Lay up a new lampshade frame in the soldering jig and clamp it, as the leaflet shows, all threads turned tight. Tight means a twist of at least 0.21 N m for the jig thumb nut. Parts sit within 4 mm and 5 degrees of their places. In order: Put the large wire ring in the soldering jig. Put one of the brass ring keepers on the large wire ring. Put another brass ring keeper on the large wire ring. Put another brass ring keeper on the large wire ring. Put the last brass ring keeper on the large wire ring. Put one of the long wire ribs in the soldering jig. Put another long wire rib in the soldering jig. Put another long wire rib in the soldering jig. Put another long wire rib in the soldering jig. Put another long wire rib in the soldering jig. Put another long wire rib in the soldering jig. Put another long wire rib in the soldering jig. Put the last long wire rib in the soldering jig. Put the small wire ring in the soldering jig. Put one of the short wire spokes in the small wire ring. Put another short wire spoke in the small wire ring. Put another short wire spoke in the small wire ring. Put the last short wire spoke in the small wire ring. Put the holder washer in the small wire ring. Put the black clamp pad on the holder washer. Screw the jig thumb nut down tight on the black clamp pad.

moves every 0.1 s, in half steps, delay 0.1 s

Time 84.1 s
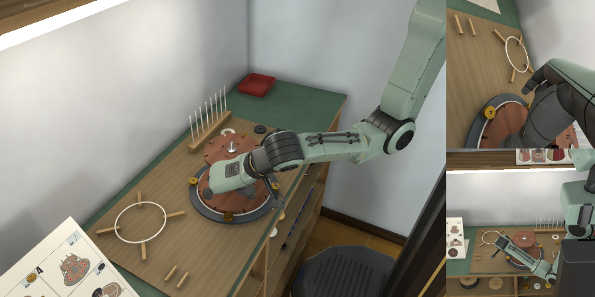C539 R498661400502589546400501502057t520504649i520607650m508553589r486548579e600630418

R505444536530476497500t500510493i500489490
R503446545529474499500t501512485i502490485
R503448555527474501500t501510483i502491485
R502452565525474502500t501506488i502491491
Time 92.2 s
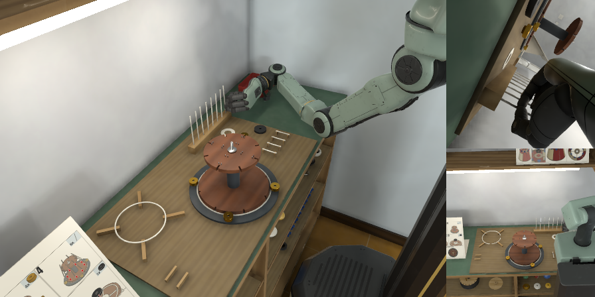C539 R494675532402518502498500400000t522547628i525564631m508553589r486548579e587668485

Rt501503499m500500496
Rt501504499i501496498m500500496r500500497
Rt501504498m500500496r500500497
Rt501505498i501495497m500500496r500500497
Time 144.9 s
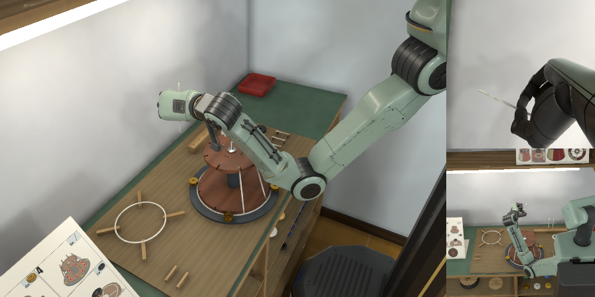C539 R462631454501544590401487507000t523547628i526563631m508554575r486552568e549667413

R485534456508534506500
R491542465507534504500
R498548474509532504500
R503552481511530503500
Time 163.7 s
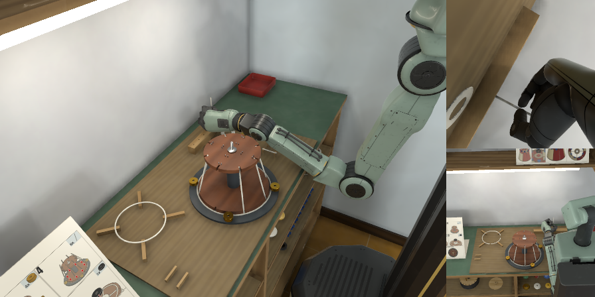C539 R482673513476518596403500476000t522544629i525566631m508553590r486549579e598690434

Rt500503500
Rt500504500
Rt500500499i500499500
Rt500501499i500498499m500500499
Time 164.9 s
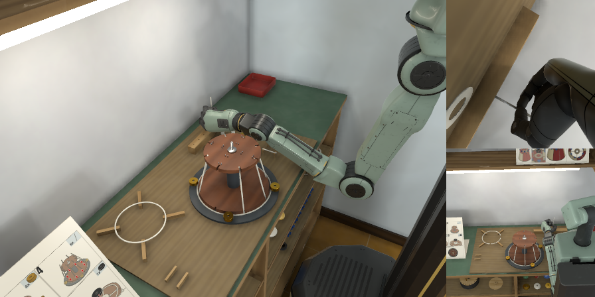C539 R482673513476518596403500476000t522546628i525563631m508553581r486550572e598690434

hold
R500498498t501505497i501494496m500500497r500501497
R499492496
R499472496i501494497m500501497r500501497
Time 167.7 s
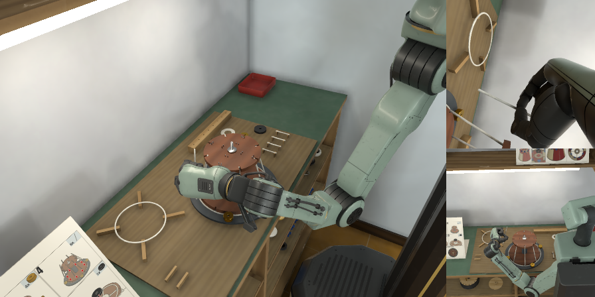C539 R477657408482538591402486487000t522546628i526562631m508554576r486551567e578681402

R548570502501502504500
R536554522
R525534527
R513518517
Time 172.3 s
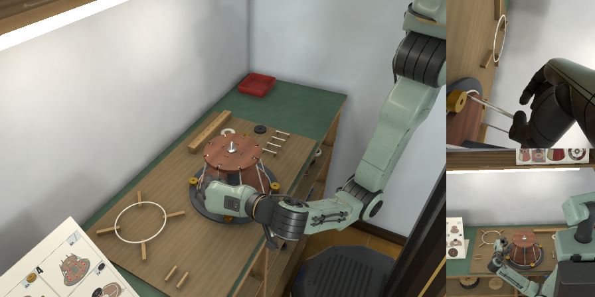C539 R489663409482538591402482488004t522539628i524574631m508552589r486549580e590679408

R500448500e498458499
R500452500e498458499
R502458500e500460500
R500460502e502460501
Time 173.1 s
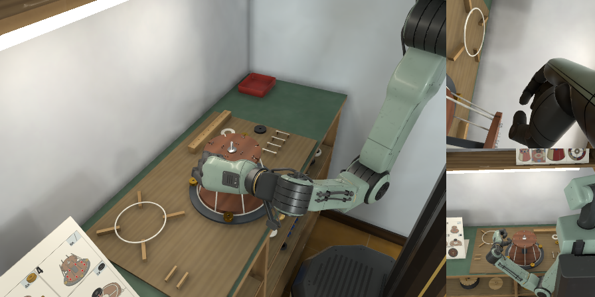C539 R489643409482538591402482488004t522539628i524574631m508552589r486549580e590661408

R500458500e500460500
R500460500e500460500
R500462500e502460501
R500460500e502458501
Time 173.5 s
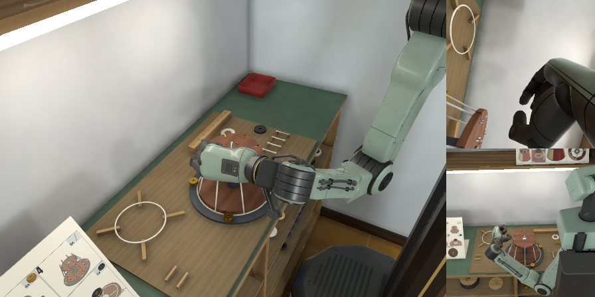C539 R489634409482538591402482488004t522539628i524574631m508552589r486549580e590652408

R500456500e500458500
R500458500e500460500
R500462500e502460501
R500458500e500458500
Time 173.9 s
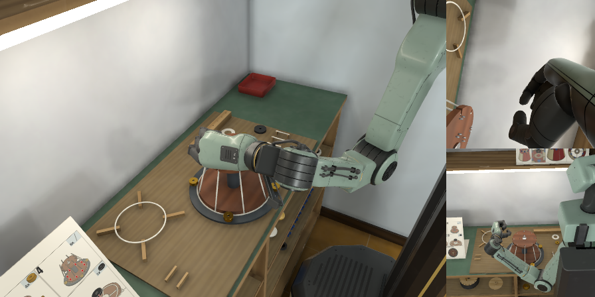C539 R489625409482538591402482488004t522539628i524574631m508552589r486549580e590643408

R500456500e500458500
R500458500e500460500
R500460500e502460501
R500460500e502458501
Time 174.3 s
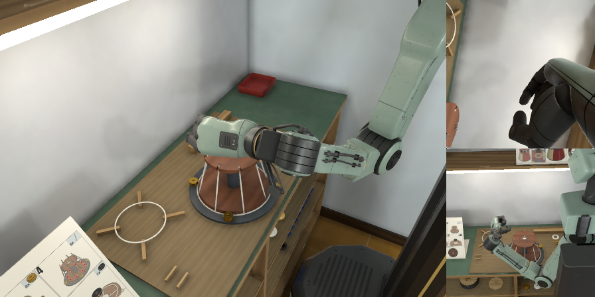C539 R489616409482538591402482488004t522539628i524574631m508552589r486549580e590634408

R500458502e502458501
R502458501e500460500
R500460500e500462500
R500462500e500462500
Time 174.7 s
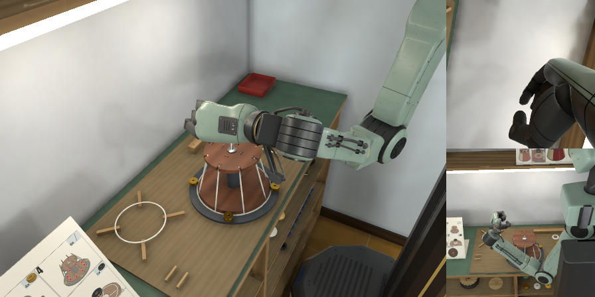C539 R489607409482538591402482488004t522539628i524574631m508552589r486549580e590625408

R500464500e502462501
R500472500e505462503
R500482500e505472503
R500490500e502486501
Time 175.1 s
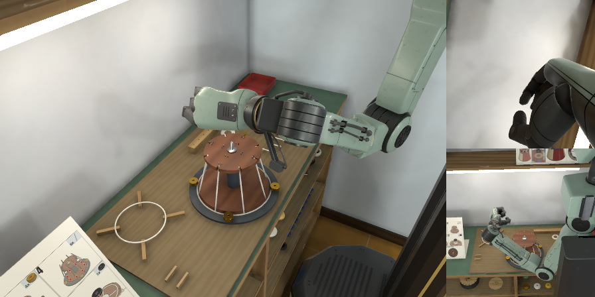C539 R489600409482538591402482489004t522539628i524574631m508552589r486549580e591617408

hold
hold
R500498500
hold
hold
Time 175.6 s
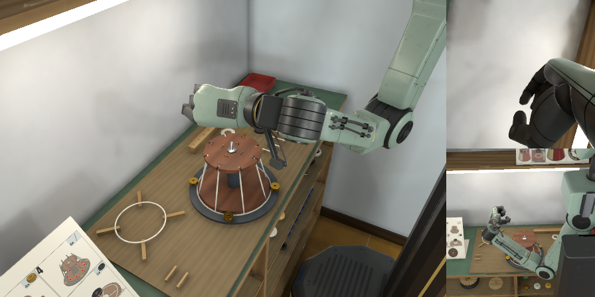C539 R489599409482538591402482488004t522539628i524574631m508552589r486549580e591617408

R489518497489502499500t500496501i500504500
R478540493479506497500t500493501i499507500
R469554491470508497500t500492501i499508500
R463562491467508498500t500494500
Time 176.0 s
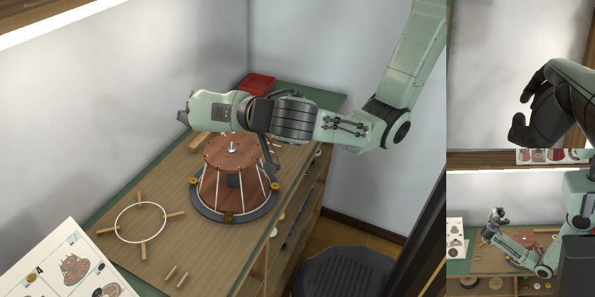C539 R485607407486550585402482495013t522533629i523580631m508552589r486549580e587615407

R462566489467508498500
R465568490465508500500
R463568491465508500500
R463570491465508500500
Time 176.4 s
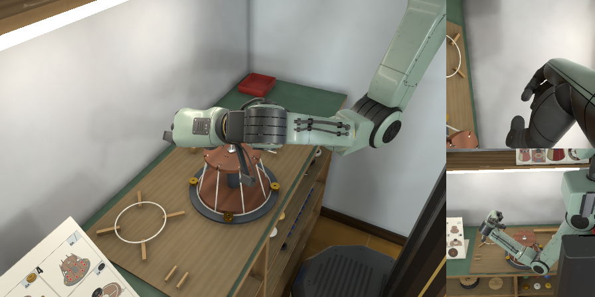C539 R477623404492570571402483506018t522530629i523582631m508552589r486549580e581613407

R462572489466508502500
R460572489464508505500
R463572491464508505500
R463574491467508506500
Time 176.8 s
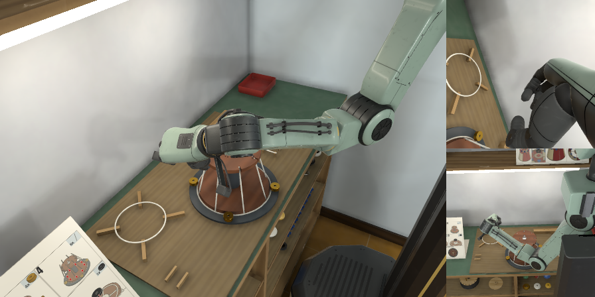C539 R468640401496586551403485517018t522530629i523582631m508552589r486549580e577612408

R463574491467508508500
R463572491465508509500
R465572490465508509500
R465574492466508511500
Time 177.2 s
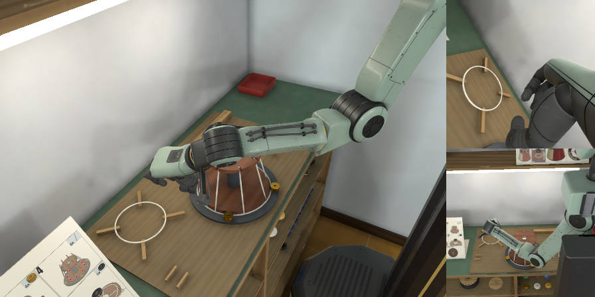C539 R460657398494596529405486528018t522530629i523582631m508552589r486549580e573611410

R465572492466508513500
R465570492466508513500
R467568492468508514500
R472566495470508514500
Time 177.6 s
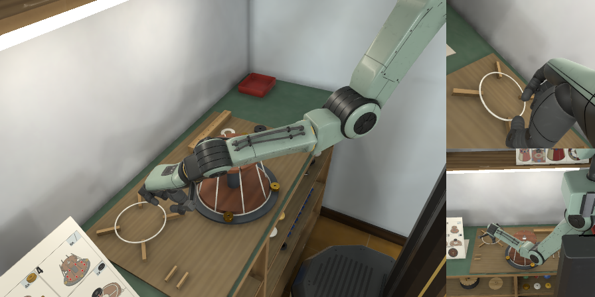C539 R452673395487599506409486538018t522530629i523582631m508552589r486549580e570610412

R480562495476506512500
R485554498484504510500
R493544498491502506500
R500534498
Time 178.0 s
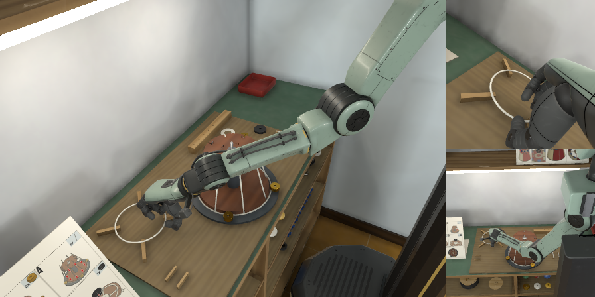C539 R448685394482598493411486544018t522530629i523582631m508552589r486549580e567608412

R500520500
R500506500
hold
hold
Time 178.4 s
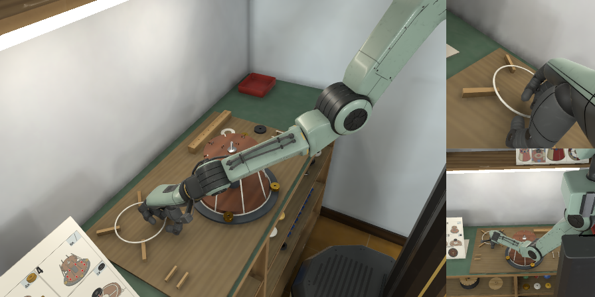C539 R449688394481598493411486544018t522530629i523582631m508552589r486549580e566608412

R498506499t500504500i500496500
R497514497498498500500t500505500i500495500
R497514497i501495500
R500512500i501495500
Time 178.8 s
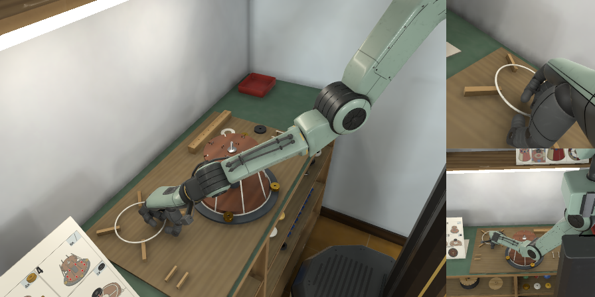C539 R448690393481598492411486543011t522534629i523578631m508552589r486549580e565607412

Rt500501500i501495500
Rt500501500i500495500
Rt500503500i500495500
Rt500503500i500495500
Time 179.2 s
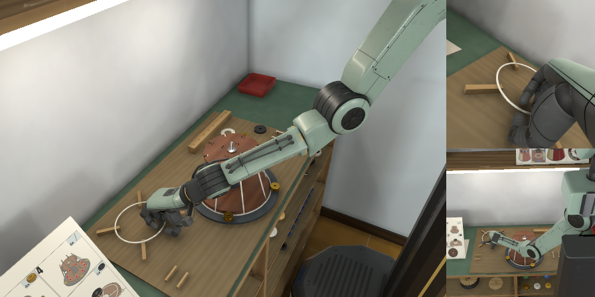C539 R448691393481598492411486543007t522536629i524572631m508552589r486549580e564607412

Rt500504500i501495500
Ri501494500
Rt500504500i501494500
Rt500504500i500495500
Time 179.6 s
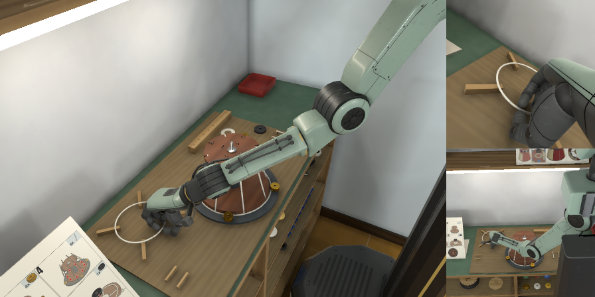C539 R448691393481598492411486543000t522540629i525566631m508552589r486549580e564607412

Rt500505499
Rt500505499
Rt500505499
Rt500501499i500497498r500500499
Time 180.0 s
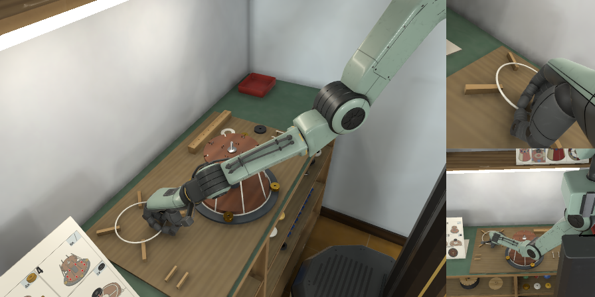C539 R448691393481598492411486543000t522545629i525564632m508552589r486549580e564607412

Rt500502498i501494497m500500497r500500497
R500496500t501504497i502492495m500500496r500500496
R498480500i501494496
R497462503502500501500t501503499i501497498m500500496r500500497
R489442507m500500496r500500497
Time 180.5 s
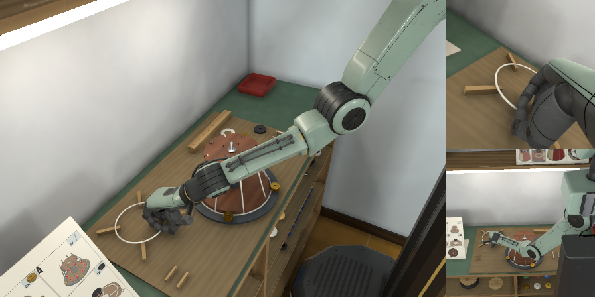C539 R448688394481598492411486543000t522545628i525561630m508552586r486549576e566608412

R480428509500500502500t501504499i501496498m500500496r500500497
R468426514501500504500m500500497r500501497
R462432520t500505498i500495497m500501497r500501497
R452438522503500503500
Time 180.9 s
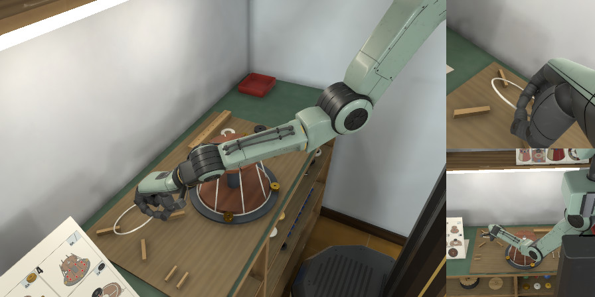C539 R443673396478597493411483543000t523546628i526561630m508552581r486549572e565607413

R445444526t500506497i501494496m500501497r500501497
R439454529503500503500
R435462530m500501497r500501498
R438466532500500502500
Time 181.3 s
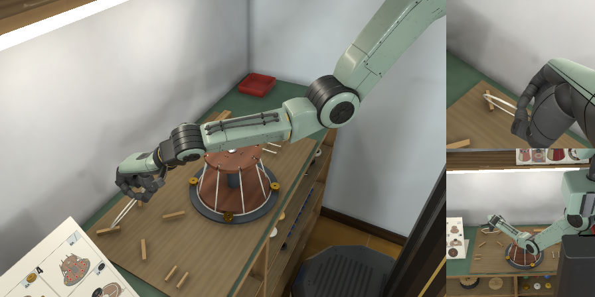C539 R430662402476597495412481542000t522546628i525561630m508553578r486551569e554600414

R447464528501500504500t501506498i501494497r500501498
R474460519501496504500
R505454511500490502500
R532456511500482500500
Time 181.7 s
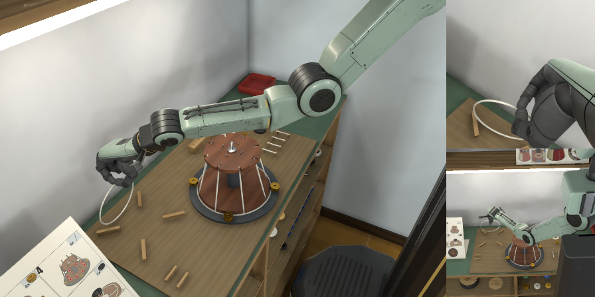C539 R421653407475597495411479540000t522546628i525560630m508554576r486552567e550598416

R547460515500474500500
R558462517498470500500
R564458519498466500500
R569454520500466498500
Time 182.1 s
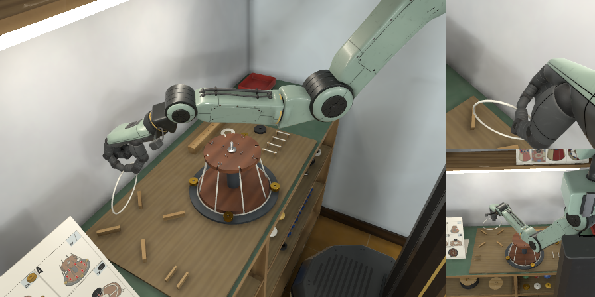C539 R432644410476597490405479522000t522546628i525560631m508554576r486552567e562607422

R569452522500466498500
R569452522500466498500
R569452522500468498500
R571452521498468499500
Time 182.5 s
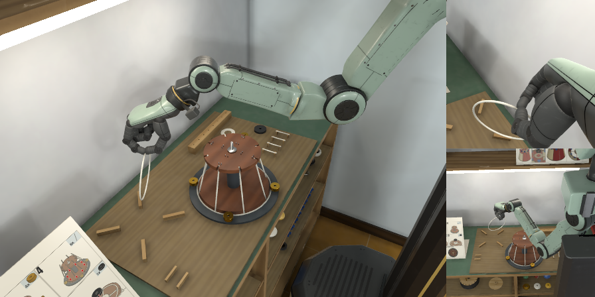C539 R447633415479597485402478498000t522546628i525560631m508554576r486552567e572612428

R571454520498466499500
R566456519500466498500
R562460518499468496500
R553468516499472496500
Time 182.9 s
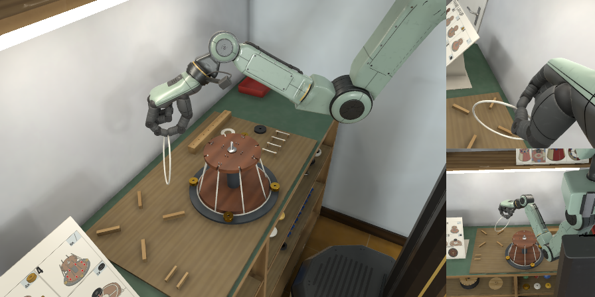C539 R463623419483597481406478474000t522546628i525561631m508554576r486552567e576613432

R543476514500478498500
R536484514500486498500
R534490514
R525496510
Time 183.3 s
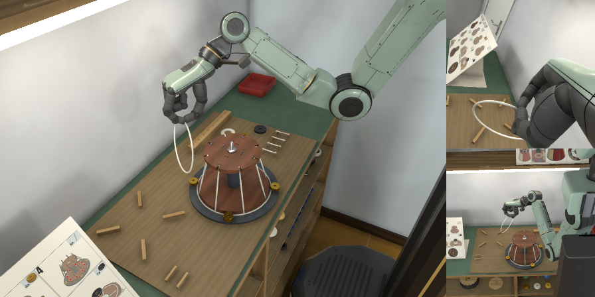C539 R472618422486597479410478461000t522546628i525561631m508554576r486552567e578614435

R512500505t502506497
hold
R500500500500500498500
hold
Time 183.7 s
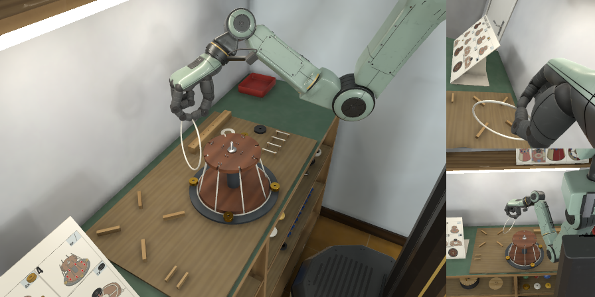C539 R475618423486597478410479461000t522546628i525561631m508554576r486552567e579614435

hold
R509500504500502500500
R524504513500504498500
R535506518501504498500
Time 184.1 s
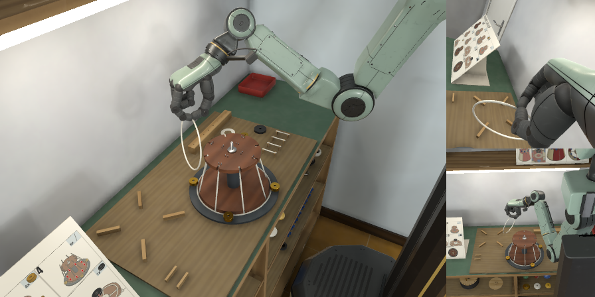C539 R476618423487597478410479462000t522546628i525561631m508554576r486552567e581615435

R544504520501502498500
R551506522501500496500
R553510524501498496500
R556516525503498495500
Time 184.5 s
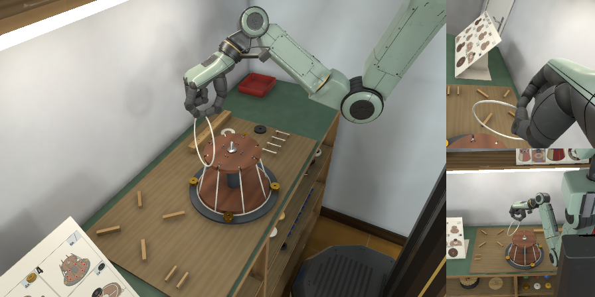C539 R486620428488597479409481463000t522546628i525561631m508554576r486552567e589617435

R558520525503498495500
R557526523503498495500
R555530523503498495500
R550536520504498493500
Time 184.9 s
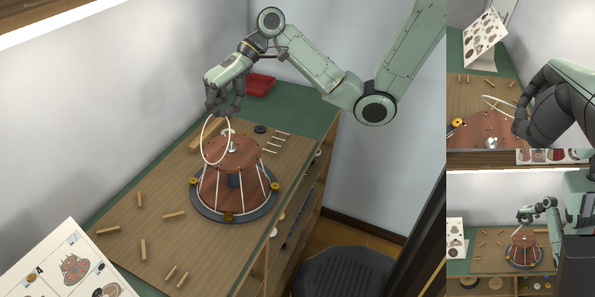C539 R499625434491598481409484462000t522546629i525560631m508554576r486552567e599620433

R546542519504498493500
R542548518505498495500t502504497i501497498r500500501
R539552515503498495500
R532554515503498495500m500500502r500499502
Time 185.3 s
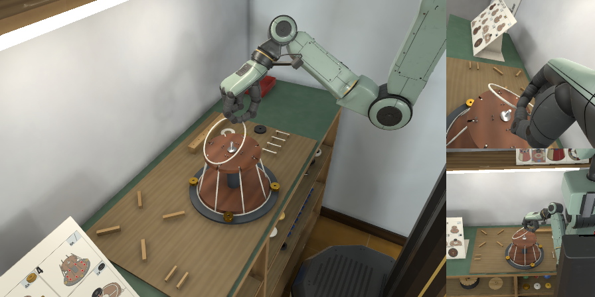C539 R509634438495599484409489460000t523546628i526560630m508554576r486552567e607621430

R528554512505498495500
R520550507505500497500
R514546505503500497500
R509538504503500497500t500506497i500496498
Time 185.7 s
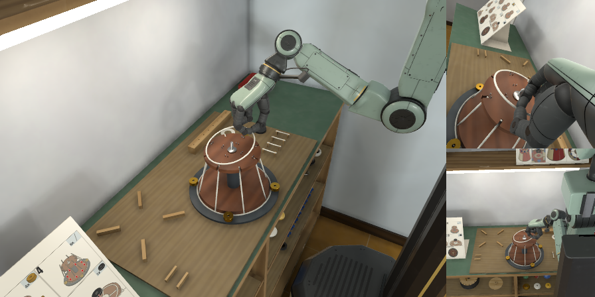C539 R514646440498599486409493459000t524546628i526560630m508554578r486551569e613621427

R505530503
R502524501502500500500
R502520500501500498500m500500499r500501499
R502512500t500504498
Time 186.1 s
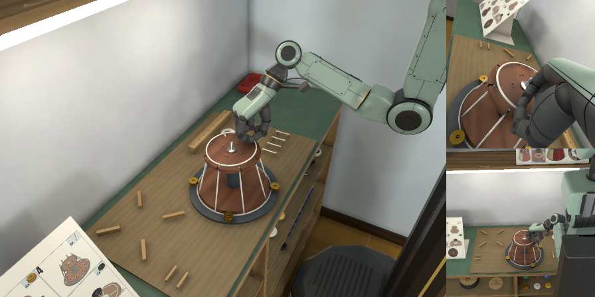C539 R516653441499599488409494459000t523546628i525560630m508554578r486551569e615621426

R500504500502500500500i501497498m500499500r500500501
Rm500499501
Ri501497499m500499502r500499502
hold
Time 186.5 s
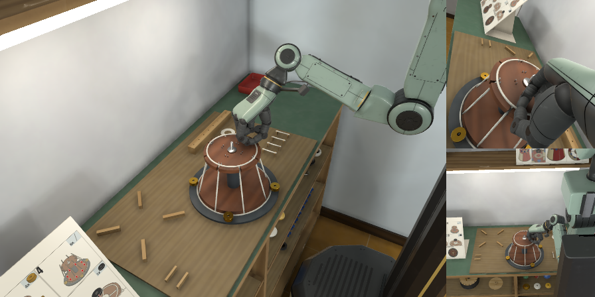C539 R516654441500599489409495459000t523546628i526560630m508553578r486551570e615621426

Rm500500503r500499502
hold
hold
hold
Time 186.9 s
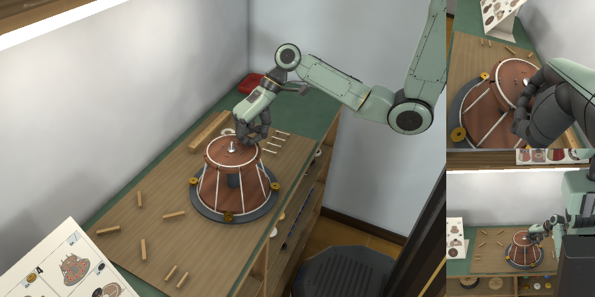C539 R516654441500599489409495459000t523546629i526560631m508553581r486550572e615621426

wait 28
Rt500503499i500499499
Rt500501500i500499500
Rt500499500i500501500
hold
Rt500498500i500501500
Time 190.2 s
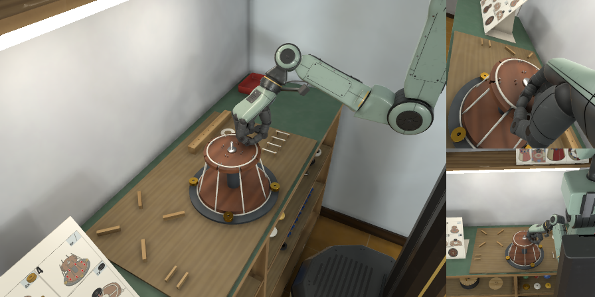C539 R516654441500599489409495459000t523546629i526561631m508553581r486550572e615621426

Rt500498500i500501500
Rt500495500i500505501
Rt500490501i499511500m500500504r500499504
Rt499491500i498512500m500499506r500499506
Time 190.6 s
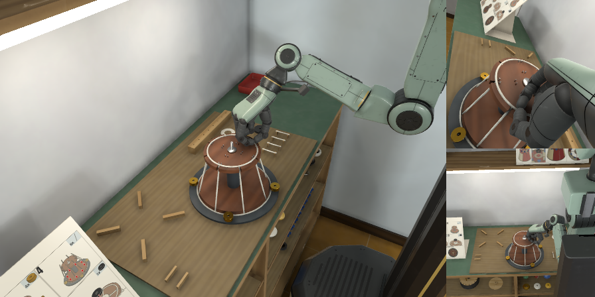C539 R516654441500599489409495459000t523541629i526566631m508553582r486549572e615621426

Rt499492500m500500506r500499506
Rt499494500m500500504r500500504
Rt499498500m500500503r500500502
Rt500501500
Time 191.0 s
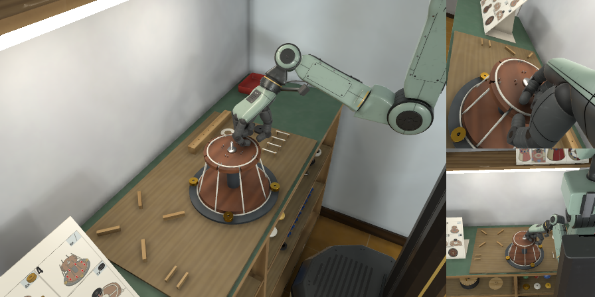C539 R516654441500599489409495459011t522533629i524575631m508552589r486549579e615621426

Rt500504500r500500501
R500490500t500504500
R500474500t500504500i500500499
R509466510498496500500
R531474534497486503500
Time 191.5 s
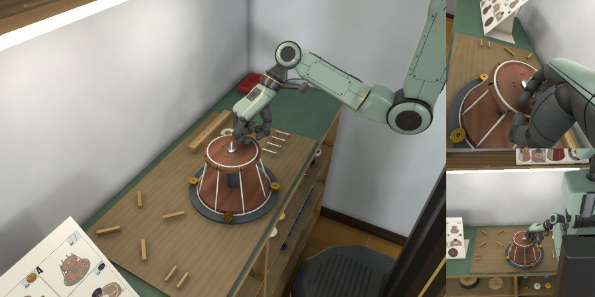C539 R516650441500599489409495459007t522537629i524574631m508552589r486549580e614621427

R548492554495476503500
R556516568494468501500
R551540572495466497500
R538562569497466495500
